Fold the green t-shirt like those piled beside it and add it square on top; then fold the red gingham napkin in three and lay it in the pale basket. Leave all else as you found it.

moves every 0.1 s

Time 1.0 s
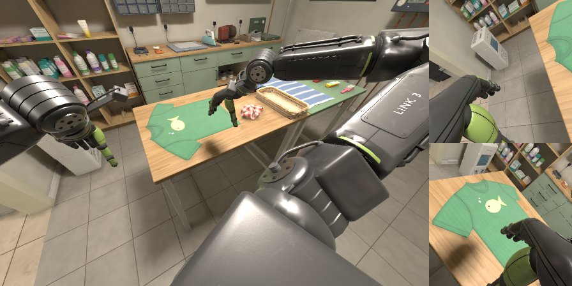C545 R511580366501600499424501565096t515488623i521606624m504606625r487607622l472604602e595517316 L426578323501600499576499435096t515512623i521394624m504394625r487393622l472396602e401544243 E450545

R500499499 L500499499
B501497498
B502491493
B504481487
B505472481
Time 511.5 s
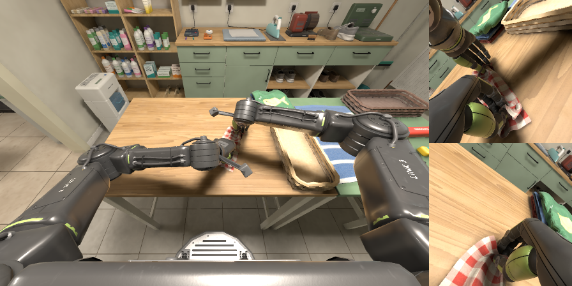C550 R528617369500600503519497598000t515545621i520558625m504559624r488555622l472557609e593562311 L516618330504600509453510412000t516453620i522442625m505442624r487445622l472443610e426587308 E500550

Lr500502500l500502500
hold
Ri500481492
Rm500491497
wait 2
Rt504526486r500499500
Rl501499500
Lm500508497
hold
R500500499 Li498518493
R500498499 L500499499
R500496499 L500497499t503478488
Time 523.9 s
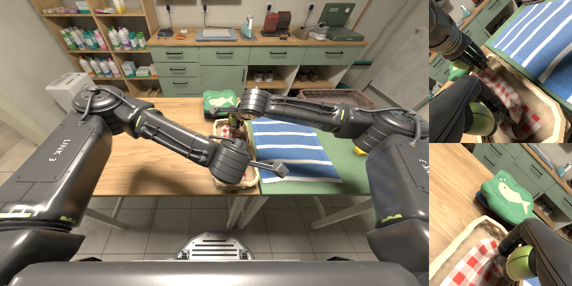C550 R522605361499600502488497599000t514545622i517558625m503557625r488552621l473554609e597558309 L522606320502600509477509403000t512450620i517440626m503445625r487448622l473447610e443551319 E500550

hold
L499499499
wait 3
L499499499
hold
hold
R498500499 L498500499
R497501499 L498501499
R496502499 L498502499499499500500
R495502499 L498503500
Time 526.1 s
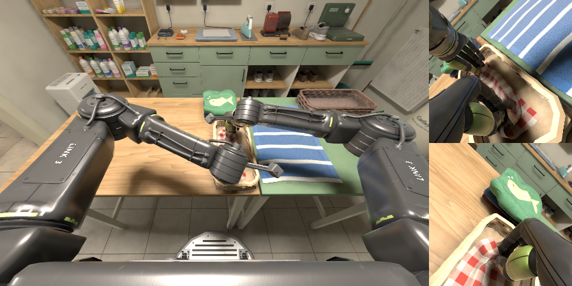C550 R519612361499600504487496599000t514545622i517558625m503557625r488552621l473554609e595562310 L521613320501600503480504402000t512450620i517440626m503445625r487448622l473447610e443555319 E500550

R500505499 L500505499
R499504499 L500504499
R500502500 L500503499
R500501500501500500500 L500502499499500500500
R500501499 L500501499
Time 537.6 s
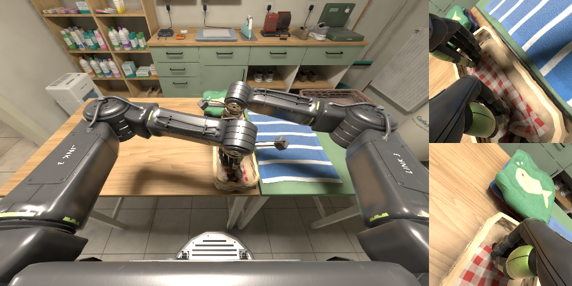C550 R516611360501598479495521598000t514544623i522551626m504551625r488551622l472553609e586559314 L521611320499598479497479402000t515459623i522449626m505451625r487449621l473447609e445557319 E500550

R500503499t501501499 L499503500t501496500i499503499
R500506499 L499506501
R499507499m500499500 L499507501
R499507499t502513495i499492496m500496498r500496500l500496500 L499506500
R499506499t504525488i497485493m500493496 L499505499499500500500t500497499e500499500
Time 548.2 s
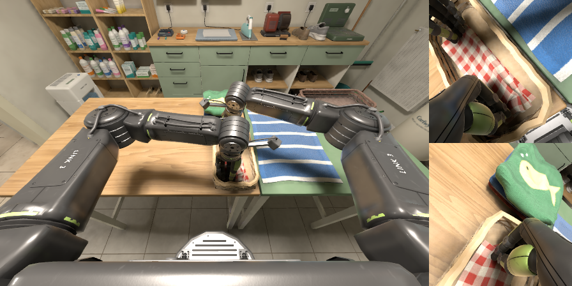C550 R517614363502597474495526596000t512551621i521547624m502552625r488547622l472549609e585560315 L518615310498589454497454411000t514453622i522454624m506451626r487453621l474451609e442562319 E500550

hold
R500499499
hold
hold
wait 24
R499500499501500500500 L499501499
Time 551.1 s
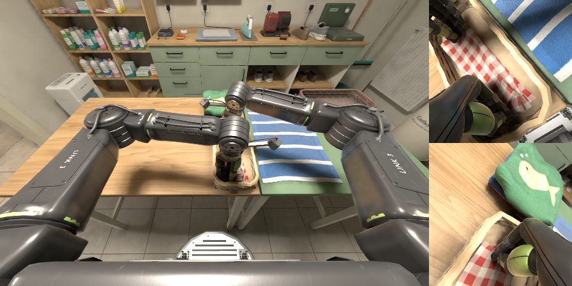C550 R517614363502597474495526596000t512551621i521547625m501552625r488547622l472549609e585560315 L519615310498589454497454411000t514453622i522454624m506451626r487453621l474451609e442562319 E500550

R499501500502500500500
R500501500503500500500 L499502499
R500500501503500500500
R500500502503500501500
R500500503503500501500
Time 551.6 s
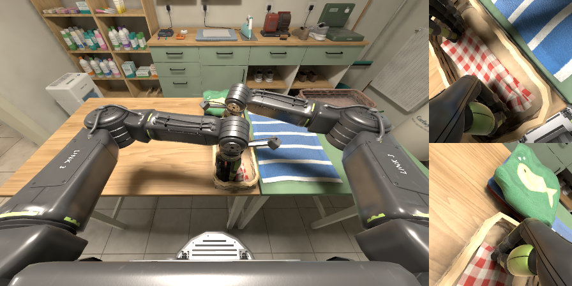C550 R517615364501598478495522597000t512551621i521547624m502551625r488547622l472549609e586561314 L519615311498589454497454411000t514453622i522454624m506451626r487453621l474451609e442562319 E500550

R500500502503500500500
R500500502503500500500 L499501499499500499500
R500500502503500500500
R500500502504500500500
R500500502504500500500
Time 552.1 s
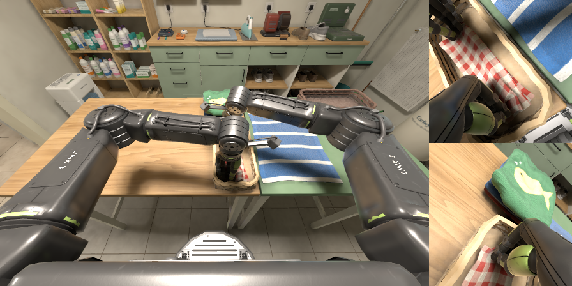C550 R517615365501599485495515599000t512551621i521547624m502551625r488547621l472549609e586561314 L519615311498588453497453412000t514453622i522454624m506451626r487453621l474451609e441563319 E500550

R500500502503500500500
R500500502503500500500
R500500502503500500500
hold
hold
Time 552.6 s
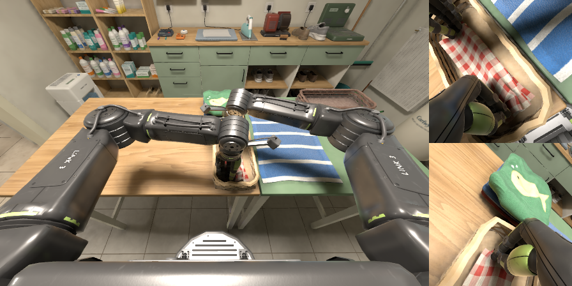C550 R517615367501599490495511599000t512551621i521547624m502551625r488547621l472549609e587561314 L519615311499588453497453412000t514453622i522454624m506451626r487453621l474451609e441563319 E500550

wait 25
L499498498
L499493499
R499499499 L499488500500500500500m499512493
R499497499 L499483502
R499492499 L498480504501500500500
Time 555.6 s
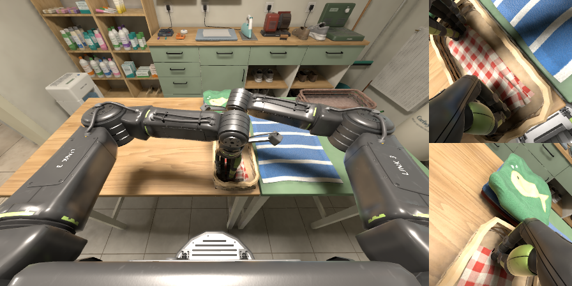C550 R517614367501599489495511599000t512551621i521547625m501552625r488547621l472549609e587561313 L518611311498588453497453412000t513453622i522454624m506450627r487453621l473451609e441560319 E500550

R499486499e500489501 L496479505502500500500
R501480498499500500500e500488501 L494480504503500500500
R503478498497500500500e502488500 L492481504503500500500t502500501i499499500m498501498r500496500l499496500
R504477499496500500500e501489500 L491483503503500499500t501502501i500497501m498500499e491488500
R506477499495500500500e501489500 L490484503503500500500t501504501i500498501m498499500
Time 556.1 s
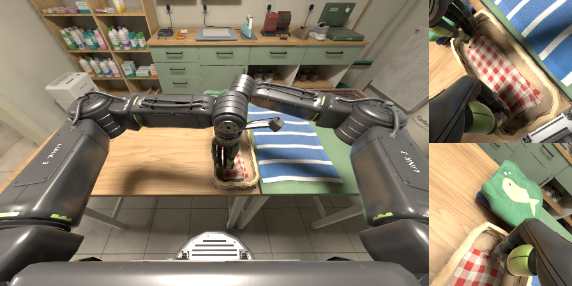C550 R518606366501599487495513599000t512551621i521547625m501552625r488547621l472549609e588555314 L516601314499590457497457410000t513453623i522451625m505449626r487451621l473449609e438553319 E500550

R507479498496500500500t504505498i499496498m503495498r500504500l500504500 L491486502503500500500t501502500m499501500
R509484497497500499500t503502499i500498499m502496499 L492490501503500500500t501503500m500500499
R510483498498500500500t503498500i501500500m501498499r500505500l500505500 L492490500503500500500t501504500i501497500m500499499r500499500l500498501
R512484497497500500500t502492501i501505501m500502499r500506500l500505500 L492490500502500500500t501507501i501495501m499495500r500496500l500496501
R515486496t501485501i501508501m500507500r500508500l501506500 L492491500502500500500t500511501i501489502m499491501r500492500l500493500
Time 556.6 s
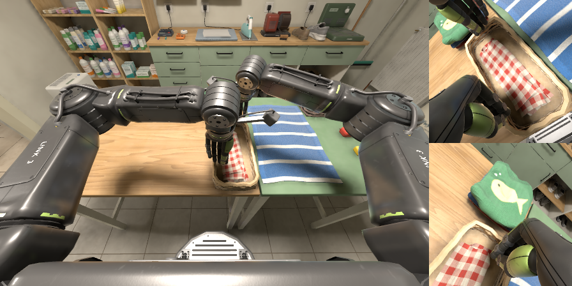C550 R523596365501598479495521598000t512549621i522550625m503553626r488553621l472554609e591551312 L511595315499593462497462407000t512458622i523451625m503447626r487448621l472445610e434550318 E500550

R517486497498500500500i502508502m500505500r500505500l500506500 L492492500502500500500t501509501i501491501m500494500
R518487496498500500500t501485502i501510501m501508500r500507500l500506500 L493493500502500500500t501508500i501488500m501493499r500493501l500494500e492492498
R520488496i500508500m501506500r500506500l500507500 L493494500502500500500t501504501i500491500m501497500l500495500e492491498
R520490495499500500500t501493501i499507499m501506500r500507500l500507500 L493495500502500500500t501505501i499489500m501495500r500494500l500493500e492494498
R518492496t501495501i499506500m500505500r500506500l500506500 L494497499502500500500t501505501i499493499m500495500r500495500l500494500e494496498
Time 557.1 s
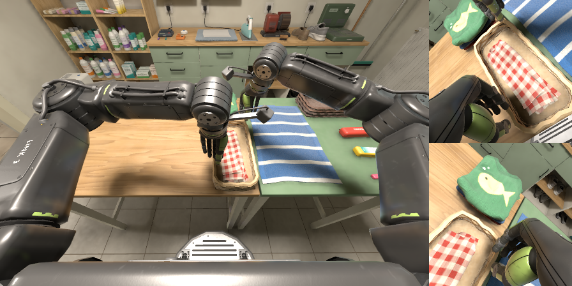C550 R534590363501597477495523597018t513530623i523563626m504563626r488563621l473565609e598549308 L507593316499594466497466406017t514469624i523437627m504437626r487437622l472436609e430546317 E500550

R515495497499500499500i499504500l500504500 L495498499r500496500
R511495497 L497498499501500500500t501502500i499499498m500498499l500498500
R505497498
Rt501500500i499500499 Li499500500
hold
Rm501500500 L499499499
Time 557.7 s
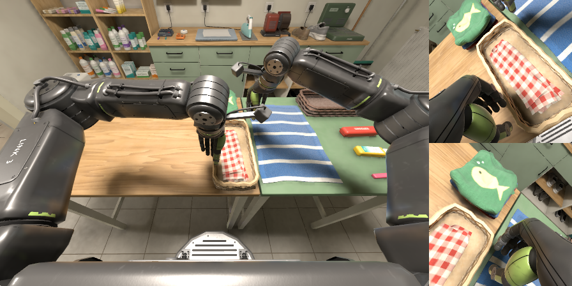C550 R539588362502597476495524597024t515527624i521566625m503567626r488567621l473569609e601548306 L505592316499595468497467405024t515473624i521433625m504434625r487433622l473431609e428545317 E500550

R500499499
R502498498 L497498500
R504497496501500500500t500497500i500503500m500503499r500503500l500503500 L493496500501500500500t500503500i500497500m500497500r500496500l500497500
R505496494 L489495500502500500500
R507495493502500500500t500494500i500505500m500505500r500505500l500506500 L487494501503499500500t500506500i500495500m500495500r500494500l500494500
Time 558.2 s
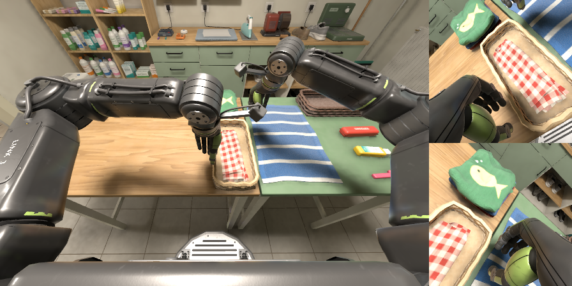C550 R541587361502597477495523597029t515525624i521569625m504569625r488569621l472571609e603548305 L503591316499595469497469405028t515475624i521431625m504431625r487431622l473429609e426545316 E500550

R509494492502500500500l500504500 L485494501503499500500t500504500l500496500
R510494492502501500500t500495500i500505500m500505500r500505500l500505500 L483493501503499500500t500505500i500495500m500495500r500495500l500495500
R510494492502501500500 L482493502503499500500t500504500
R510494491502500500500t500495500i500505500m500505500r500505500l500505500 L483493502503499500500t500505500i500495500m500495500r500495500l500495500
R510494491502500500500m500504500 L483493502503499500500t500504500
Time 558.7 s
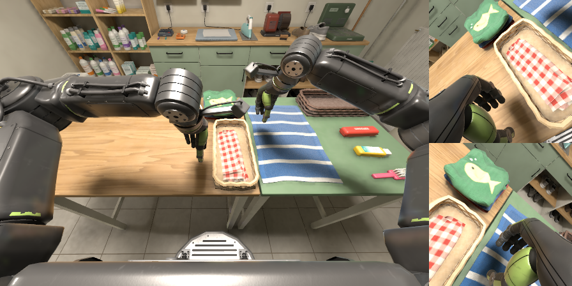C550 R547584357501598481496519598044t515518624i521576625m504576625r487577621l472579609e609548300 L493587318500597475499475403043t515482624i521424625m504424625r487423622l473421609e417543313 E500550

R510494491502500500500t500494500i500505500m500505500r500505500l500505500 L483494502503499500500t500505500i500495500m500495500r500495500l500495500
R509495491502500500500i500504500m500504500l500504500 L483495502t500504500i500496500
R509495490502500500500t500495500i500505500m500505500r500505500l500505500 L483495502502500500500t500505500i500495500m500495500r500496500l500495500
R509495490i500504500r500504500e511497489 L483495502503500500500t500504500i500496500m500496500r500496500
R509495491502501500500t501495500i500505500m500505500r500505500l500504500 L483495502503500500500t500505500i500495500m500495500r501495500l500496500
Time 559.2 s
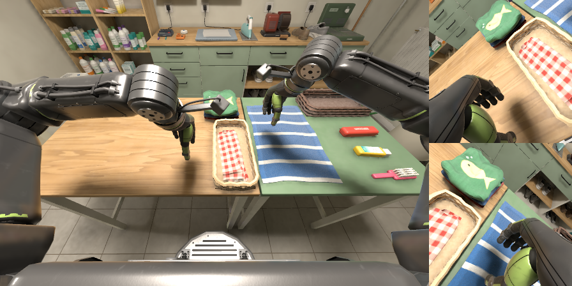C550 R552582353501599485496515599056t514511624i521582625m504582625r487583621l472585609e615547295 L485585320500598479500479402056t515488624i521418625m504418625r487417622l473414609e408543308 E500550

R509495491r500504500l501502500 L483495503503500500500t500504500m500496500l500499500
R509496490502500500500t500495500i500504500m500504500r500504500l500503500 L483496503503500500500t501505500i500496500m500495500r500496500l500497500
R509496490502500501500t500496500i500504500m500504500r500504500l501502500 L484496502503500500500t501504500i500496500r500496500
R509496490t500495500i500504500m500504500r500504500l500504499 L484496502502500500500t500505500i500495500m501495500r500495500l500495499
R509497489501501500500t500496500i500504500m500504500r500504500l500504498 L484497502502500500500t500504500i500496500r500496500l500496498
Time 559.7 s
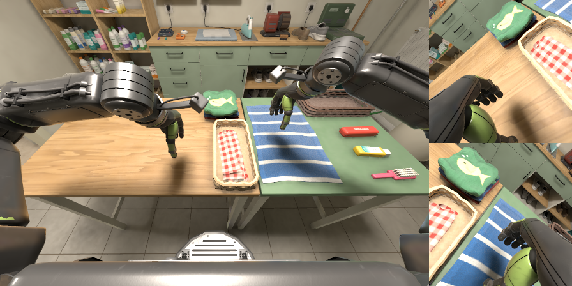C550 R558581347500599488497512599070t515504624i521589625m504589625r487590621l473590609e621548288 L475583323500599484500484401071t515496624i521410625m504410625r488409622l473409609e399544302 E500550

R508497489502501499500t500496500i500504500m500504500r500504500l499505498 L484497502503500500500t500505500i500496500m500495500r500495500l500495498
R508496490502501500500t500495500i500505500m500505500r500505500l500505498 L484496503503500500500t500504500i500496500m500496500l499495498
R508496490502500500500m500504500r500504500l499506498 L484496503503499500500t500505500i500495500m500495500r500495500l499494498
R509496489502500500500t500495500i500504500m500505500r500504500l500506498 L484497503503500501500t500504500i500496500m500496500l499495498
R508497489t500495500i500504500m500505500r500504500l500504498 L484497502502500501500t500505500i500495500m500495500r500495500l500495498
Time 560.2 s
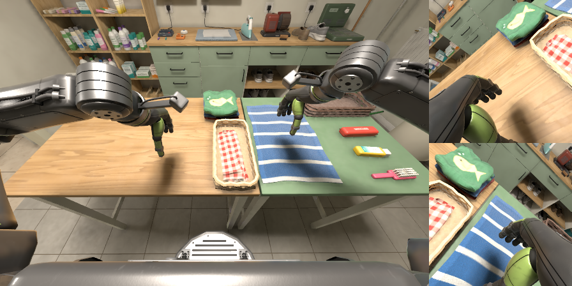C550 R563579342500600492498508600084t515497624i521596625m504597625r487597622l472597606e625548282 L467582325500599490500490401085t515503624i521403625m504403625r488403622l472403606e392545295 E500550

R508497489501501500500t500495500i500505500m500505500r500505500l500504498 L484497502502500500500t500504500i500496500m500496500l500496498
R508497488502501500500t500496500i500504500m500504500r500505500l499505498 L484497503503500500500t500505500i500496500m500495500r500495500l500496498
R508497488t500496500i500503500m500504500r500504500l499505497 L484497503503500500500t500504500i500497500m500496500
R507497489501500500500t500496499i500504499m500505500r500505500l500504498 L484498503503500500500t500504499i500496499m500495500r500495499l500496498
R507498489501500500500t500496499i500504499m500505500r500505500l500504498 L486498503t500503499i500497499m500496500r500495499l500497498
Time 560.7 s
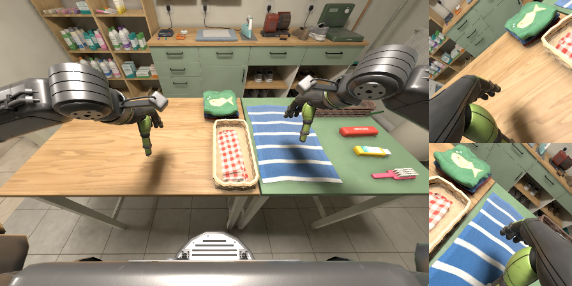C550 R567578337500600495499505600096t515490624i522603625m504604625r487605622l472603603e629548275 L458581327500600494500494400096t515510624i521396625m504396625r487396622l472397603e385547288 E500550

R506498490501501500500 L487498502502500500500m500497500
R505498492501501500500 L490499502
R503498494 L493499501501500500500t500501500e495498492
R501499497
hold
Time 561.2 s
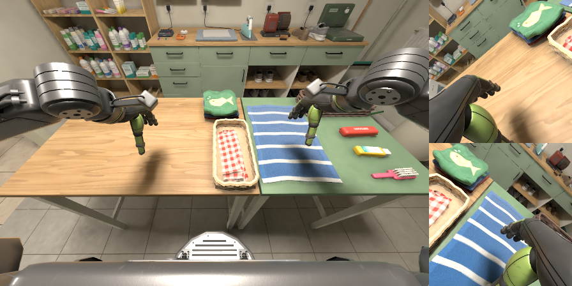C550 R569578334500600496500504600096t515488623i522606624m504606625r487607622l472605602e631549271 L454580329500600496500496400096t515512623i521395624m504394625r487393621l473399604e381547283 E500550

hold
hold
hold
hold
R500499499
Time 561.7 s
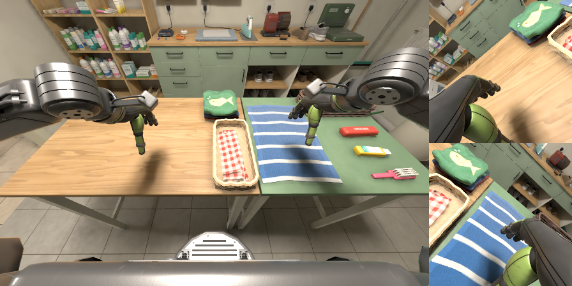C550 R569578334500600496500504600096t515488623i522606624m504606625r487607622l472605602e631549271 L454580329500600496500496400096t515512623i521395624m504394625r487393621l473399604e381547283 E500550

hold
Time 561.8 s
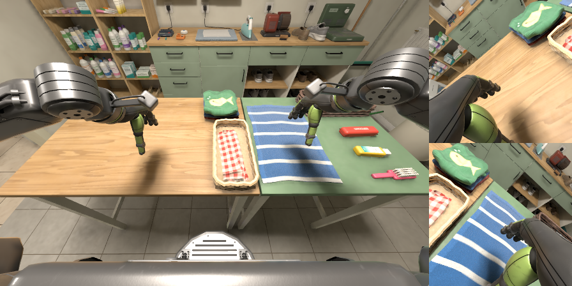C550 R569578334500600496500504600096t515488623i522606624m504606625r487607622l472605602e631549271 L454580329500600496500496400096t515512623i521395624m504394625r487393621l473399604e381547283 E500550

hold
hold
hold
hold
hold
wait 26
done
